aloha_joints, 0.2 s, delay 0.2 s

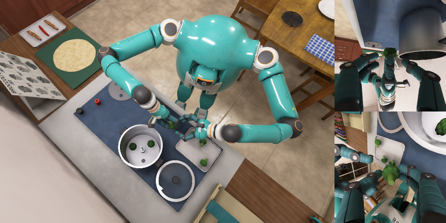R joints 77 64 -48 112 -75 68 -25, 444 -72 211, 4 60 -80, -4 -80 -60, 34, tips 0 -26 145, 12 25 146, -12 25 146. L joints 78 52 -49 106 -71 57 59, 446 -32 236, -4 -80 -60, 100 -5 0, 50, tips 0 34 146, 12 -33 146, -12 -33 147. Torso joints 466. Base. Camera 731 -32 1028, -39 -10 -92, -33 94 4
[1.360, 0.912, -0.860, 1.844, -1.235, 0.991, 1.025, 0.40, 0.000, 0.034, 0.146, 0.012, -0.033, 0.146, -0.012, -0.033, 0.147, 1.348, 1.126, -0.846, 1.956, -1.306, 1.184, -0.432, 0.27, 0.000, -0.026, 0.145, 0.012, 0.025, 0.146, -0.012, 0.025, 0.146, 0.466, 0.000, 0.000, 0.000]

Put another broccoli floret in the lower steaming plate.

[1.365, 0.840, -0.912, 1.821, -1.304, 0.944, 1.053, 0.40, 0.000, 0.035, 0.146, 0.012, -0.033, 0.146, -0.012, -0.033, 0.147, 1.348, 1.126, -0.846, 1.956, -1.306, 1.184, -0.432, 0.15, 0.000, -0.018, 0.143, 0.012, 0.018, 0.145, -0.012, 0.019, 0.145, 0.466, 0.000, 0.000, 0.000]
